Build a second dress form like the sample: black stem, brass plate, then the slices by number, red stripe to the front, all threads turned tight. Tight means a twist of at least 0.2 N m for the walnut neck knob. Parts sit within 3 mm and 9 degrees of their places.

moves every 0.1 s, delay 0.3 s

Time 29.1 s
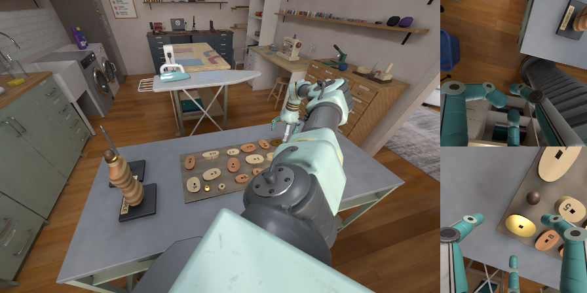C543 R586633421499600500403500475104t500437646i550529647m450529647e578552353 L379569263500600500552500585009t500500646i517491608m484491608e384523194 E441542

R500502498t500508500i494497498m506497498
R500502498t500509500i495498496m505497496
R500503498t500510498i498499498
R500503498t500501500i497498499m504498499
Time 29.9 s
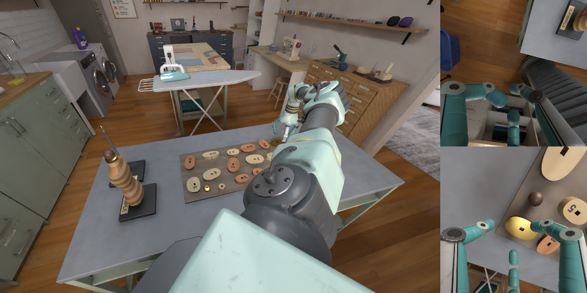C543 R586636421499600500403500475067t500454646i534520643m466519642e577554354 L379569263500600500552500585009t500500646i517491608m484491608e384523194 E441542

R501502498t500511497i490494496m510494496
R501502498
R500503498t500493500i507504501m493504501
R500503498t500491499i511507503m488507503
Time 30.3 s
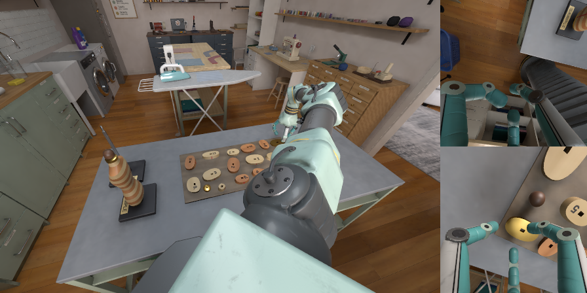C543 R586638421500600500403500475050t500464645i528516641m473516641e576555355 L379569263500600500552500585009t500500646i517491608m484491608e384523194 E441542

R500504498
R500505499
R500508499
R500512498
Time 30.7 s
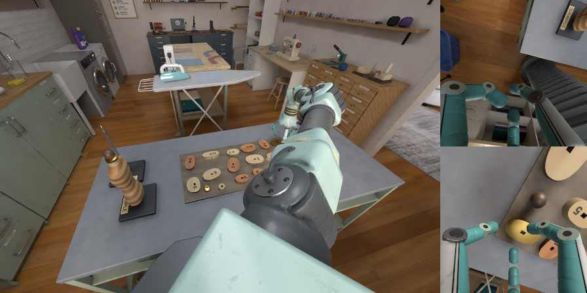C543 R587639421500600500403500475058t500461643i531518641m469518641e575555355 L379569263500600500552500585009t500500646i517491608m484491608e384523194 E441542

R500515498
R500514498i501500500
R500510498
R501504498500500500500
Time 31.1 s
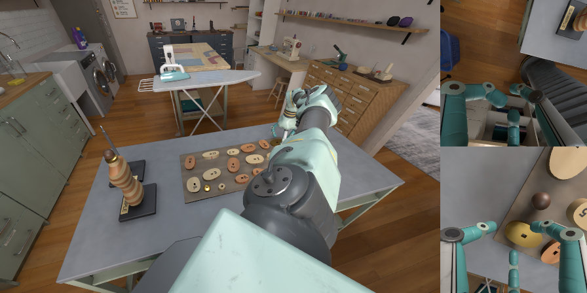C543 R587644421500600500403500475064t500460642i534520642m465520642e573558357 L379569263500600500552500585009t500500646i517491608m484491608e384523194 E441542

R500501498t500503498i496498495m504498495
R500504498t500509494i489494491m511494491
R500506499t500512491m511494492
Ri502501502m499501501
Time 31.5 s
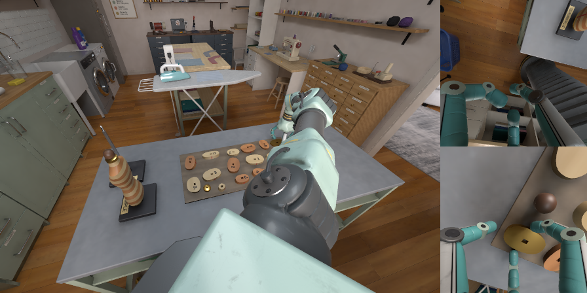C543 R587646421500600500403500475064t500460642i534520641m465520641e572560358 L379569263500600500552500585009t500500646i517491608m484491608e384523194 E441542

Rt500505496
R500500498t500502499
Rt500502500
Rt500503500m500501501
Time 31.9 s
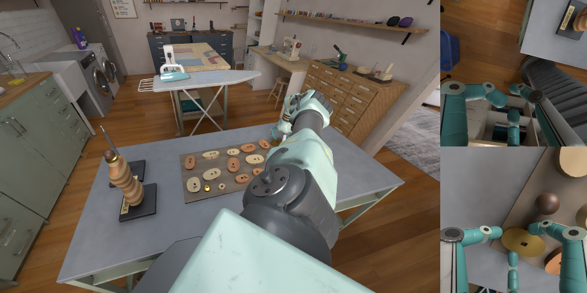C543 R587648421500600500403500475050t500472633i531516636m469517636e570562358 L379570263500600500552500585009t500500646i517491608m484491608e384523194 E441542

Rt500504500
Rt500504500
hold
Rt500506499i497499499m504498499
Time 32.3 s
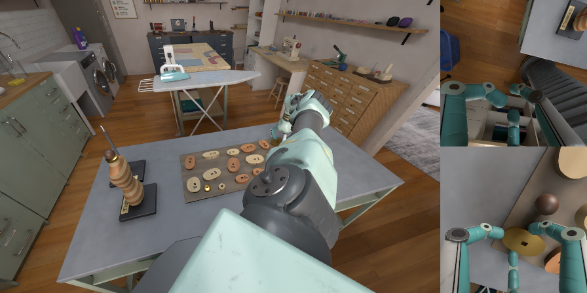C542 R587647422500600500403500475049t500475633i531517638m468518637e570562359 L379569263500600500552500585009t500500646i517491608m484491608e384523194 E441542

Rt500508497i493496497m508496497
Rt500509496i490495496m511494496
Rt500505497i491496497m510495497
R499500498t500504498i491496497
R499497498i490496497m510496497
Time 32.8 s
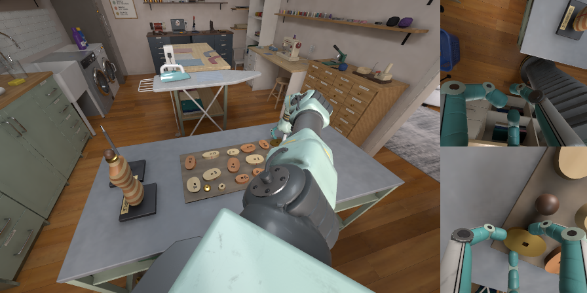C542 R587648422500600500403500475045t500480632i531517637m469517637e570562358 L379569263500600500552500585009t500500646i517491608m484491608e384523194 E441542

R498491498t500505498i489496497m511496497
R495483497i488496497m512496497
R487474493500499500500m512497497
R477468490500499501500i490497497m510497497
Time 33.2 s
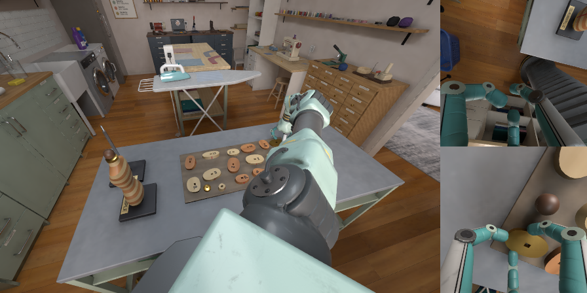C543 R587648421500600500403500475042t500482632i530516636m470516636e570562358 L379569263500600500552500585009t500500646i517491608m484491608e384523194 E441542

R464466485500498501500
R454466482500498502500
R446469480500497501500t500499500i493497493m507497493e515482488
R443470480499497502500t500492503i498499499m502499499e510489491
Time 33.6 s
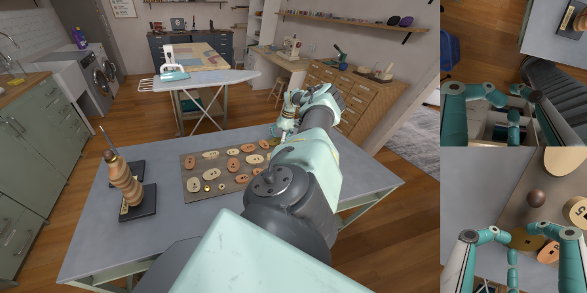C543 R581640419500600500403500474032t500487629i526513636m474513636e578552353 L379569263500600500552500585009t500500646i517491608m484491608e384523193 E441542

R450476483499497502500
R470484489
hold
R499498497
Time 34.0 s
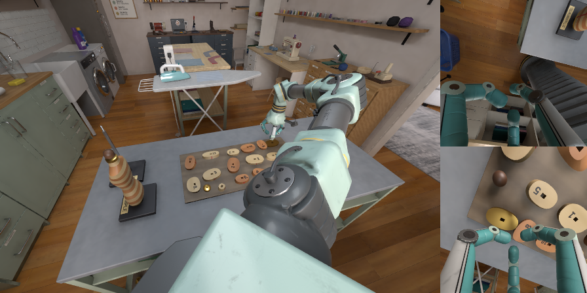C543 R563629413499600499404498471023t500483631i518510631m482510631e583546349 L379569263500600500552500585009t500500646i517491608m484491608e384523194 E441542

hold
hold
hold
hold
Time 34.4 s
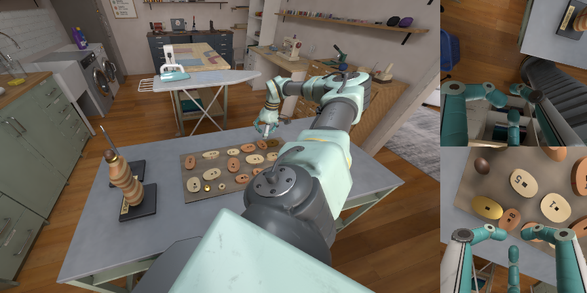C543 R558627412498600499405497470027t500479632i519511633m481511633e583546349 L379570263500600500552500585009t500500646i517491608m484491608e384523194 E441542

hold
R504500500t500492500i507504500m493504500
R509503502t500487504i514508507m486508507
R517508506501499499500t500485508i515509509m485509509
R524513509t500489508
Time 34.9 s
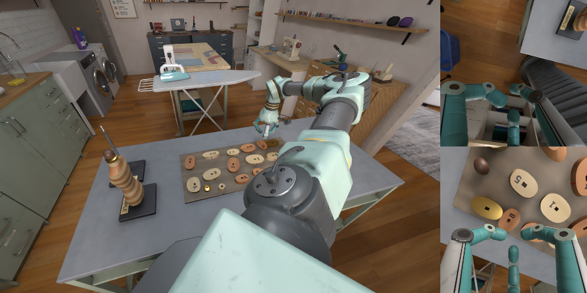C543 R558627412497600499405497470027t500479632i519511633m481511633e583546349 L379569263500600500552500585009t500500646i517491608m484491608e384523194 E441542

R532517513501498499500
R536520515501498499500t500496503
R536520514501497498500
R532518513t500500499
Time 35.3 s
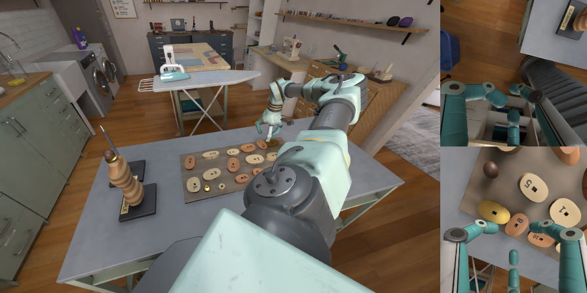C543 R564631414498600499405498469061t500462640i534519641m466520641e583547350 L379569263500600500552500585009t500500646i517491608m484491608e384523194 E441542

R524512509t500501499
R517507506501499499500
R509502502t500499501
hold
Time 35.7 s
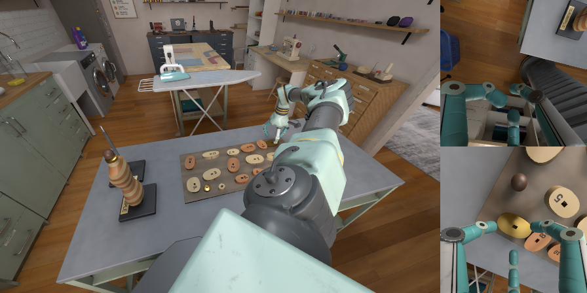C543 R577639420500600500406500466063t500461641i534520642m466520642e577553354 L379569263500600500552500585009t500500646i517491608m484491608e384523193 E441542

R501499498
hold
hold
hold
hold
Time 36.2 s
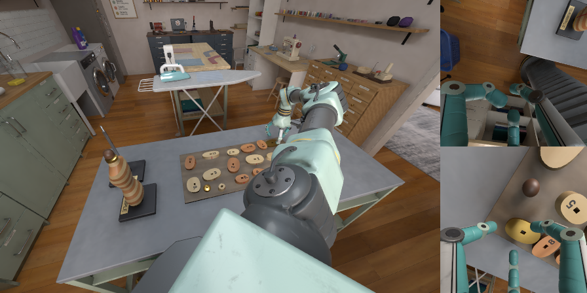C543 R579640421500600500406500465064t500460642i534520642m466520642e576554355 L379569263500600500552500585009t500500646i517491608m484491608e384523194 E441542

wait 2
R501502499
R501507499500500501500
R501514499
R501517498
R500515498
R500509498
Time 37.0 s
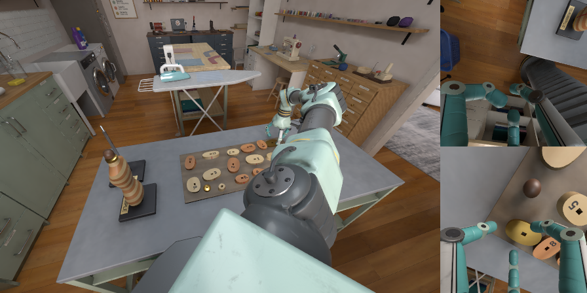C543 R579642421500600500406500465064t500460642i534520642m466520642e575556356 L379569263500600500552500585009t500500646i517491608m484491608e384523194 E441542

R500503498
R500501498t500502498i497498495m503498495
R500504498t500508494i490494491m510494491
R499506498t500512491i490494492m510494492
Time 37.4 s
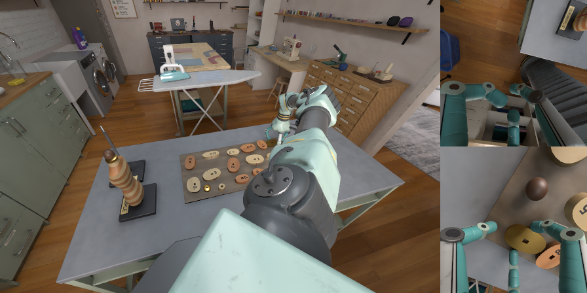C543 R579646421500600500406500466064t500460642i534520642m466520642e573557356 L379570263500600500552500585009t500500646i517491608m484491608e384523194 E441542

R499505499i502501502m499500500
hold
Rt500502499m498503503
Rt500502500
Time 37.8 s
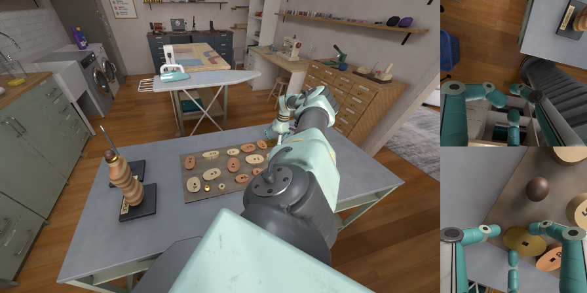C543 R579648421500600500406500465050t500470635i531515635m470515635e573558357 L379569263500600500552500585009t500500646i517491608m484491608e384523194 E441542

Rt500503500
Rt500504500
Rt500504500
hold
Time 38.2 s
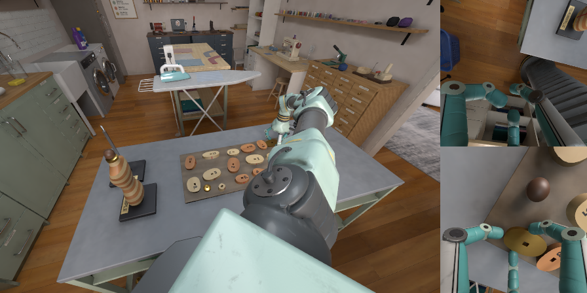C542 R580648421499600500406499466049t500474633i531517637m468517637e572559358 L379570263500600500552500585009t500500646i517491608m484491608e384523194 E441542

Rt500505499i497499499m504499499
Rt500507497i492497497m508496497
Rt500509496i488494496m512494496
Rt500507497
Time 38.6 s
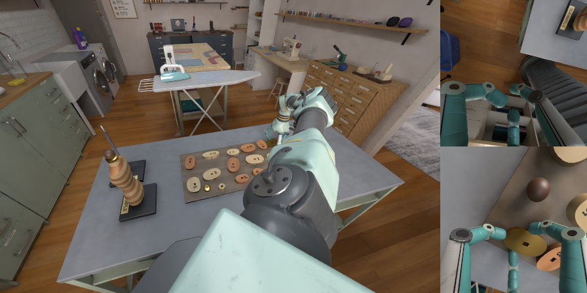C542 R580648421499600500406499466046t500478633i531517637m468517637e572559358 L379570263500600500552500585009t500500646i517491608m484491608e384523194 E441542

R499499498
R499496498i490497498m511496497
R498490498t500503498i489497497
R495482497500500500500
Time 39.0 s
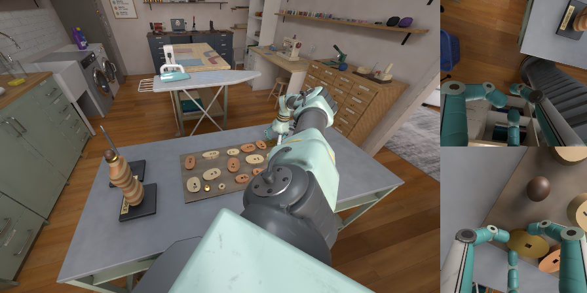C543 R579648421499600500406499466039t500483631i530515636m470515636e572559358 L379570263500600500552500585009t500500646i517491608m484491608e384523194 E441542

R487473493t500503498i490497497m510497497
R477467489500499501500
R463465484499498501500
R452465482
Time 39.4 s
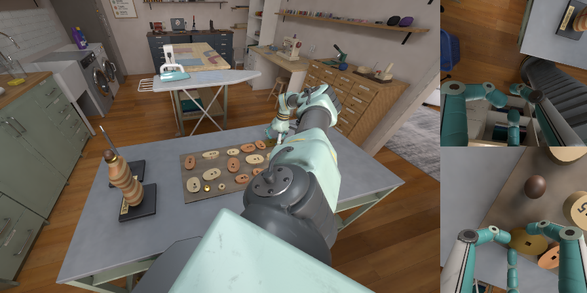C543 R577644420500600500406500465036t500486629i529513637m471513637e575555355 L379569263500600500552500585009t500500646i517491608m484491608e384523193 E441542

R444467479499498501500t500499500i492498495m508498495e510489492
R442468479500498502500t500492503i497499498m503499498
R442470479500498502500
R460478484t500494503
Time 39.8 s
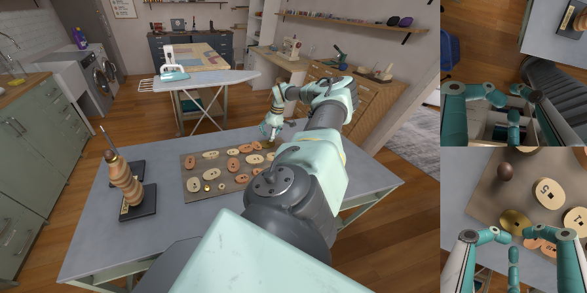C543 R565633416499600499407499464024t500487629i520512634m480512634e580550352 L379569263500600500552500585009t500500646i517491608m484491608e384523194 E441542

R480488490499499501500
R496496496
hold
R501499499500500500500
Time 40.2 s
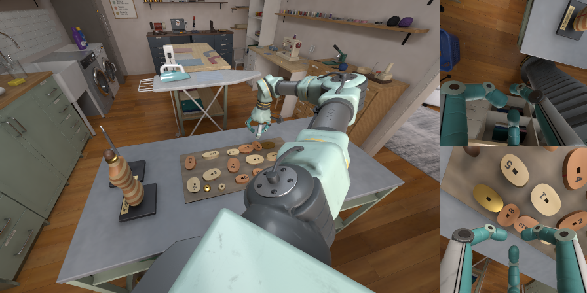C543 R547625410498600499408498462026t500480632i518511632m482511632e582547350 L379570263500600500552500585009t500500646i517491608m484491608e384523194 E441542

R500498498
hold
R500498498
hold
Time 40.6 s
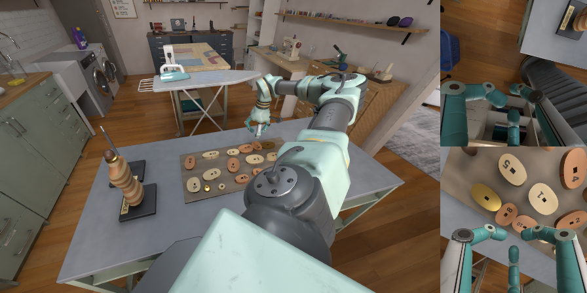C543 R547624410497600499408497462026t500479632i518511632m482511632e582547350 L379570263500600500552500585009t500500646i517491608m484491608e384523194 E441542

hold
hold
R505501500500501500500t500494500i505503500m495503500
R510504501501502500500t500487503i512507505m488507505
R520510504501504499500t500485507i514508508m486508508
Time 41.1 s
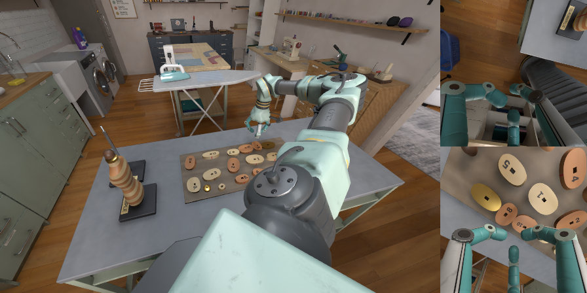C543 R547624410497600499408497462026t500479632i518511632m482511632e582547350 L379570263500600500552500585009t500500646i517491608m484491608e384523194 E441542

R530516506501506499500t500489506m489506507
R540522509500508499500t500494504
R545525510500509499500
R544525510501509499500
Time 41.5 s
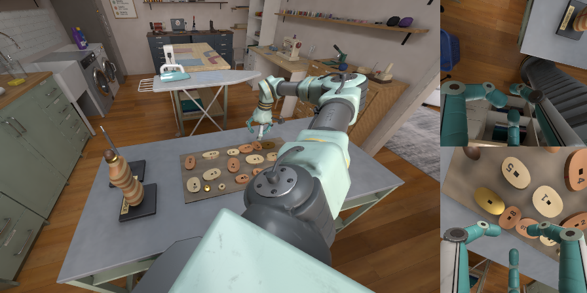C543 R551627411498600499407498464053t500466637i530517638m470518638e582547350 L379570263500600500552500585009t500500646i517491608m484491608e384523194 E441542

R539522508501509498500
R530516506501507499500
R520510504501505499500
R510504501t500499500
